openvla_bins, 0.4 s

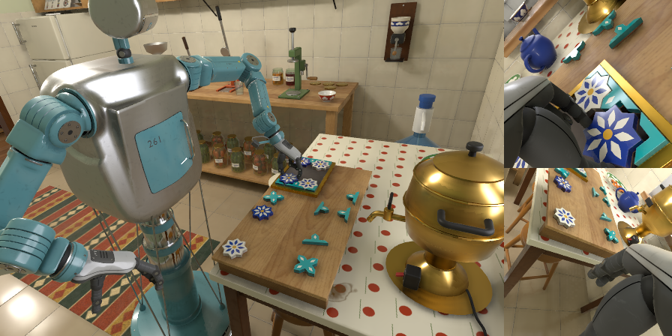R -251 253 612, 8 87 48, 88 -29 39, 96, tips 15 -12 123, 21 106 124, 4 106 125. L 148 24 1157, 8 87 49, -89 -16 44, 31, tips 15 -15 124, 16 -77 125, 6 -44 63. Base. Camera 694, -8 -87 -48

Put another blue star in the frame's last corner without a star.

128 128 128 128 128 128 255 128 128 128 128 128 128 128 128 128 126 131 124 128 128 128 42 128 128 128 128 128 128 128 128 128 128 128 128
